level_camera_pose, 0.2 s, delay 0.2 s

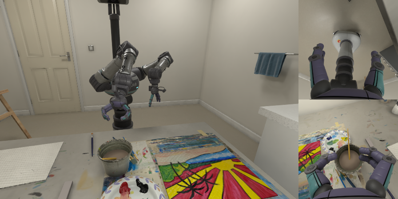R -110 215 415, -6 55 -84, -100 0 6, 36, tips 0 -24 85, 8 23 85, -8 23 85. L 34 299 807, 0 100 0, -55 0 -83, 83, tips 0 50 96, 8 -49 97, -8 -49 97. Camera 388, 0 33 94, 100 -1 0
R473554354494555416400500506036t500500500i500500500m500500500 L508575452500600500445500417083t500500500i500500500m500500500

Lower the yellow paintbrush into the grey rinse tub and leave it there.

R473550355494555416400499506037t500499500i500501500m500501500
